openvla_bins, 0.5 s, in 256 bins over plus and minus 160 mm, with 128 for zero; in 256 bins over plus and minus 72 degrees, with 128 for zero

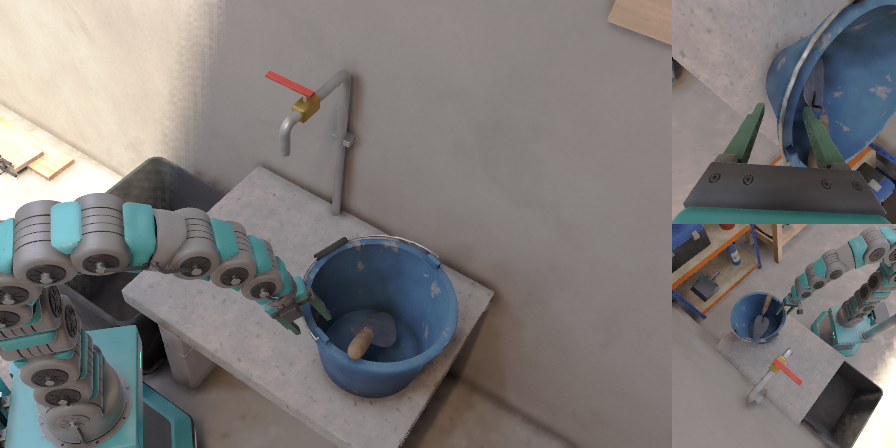R -49 190 1293, 35 49 80, 89 -45 -12, 56. Camera 1298, 5 -64 -76

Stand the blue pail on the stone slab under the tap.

134 136 142 128 128 128 179
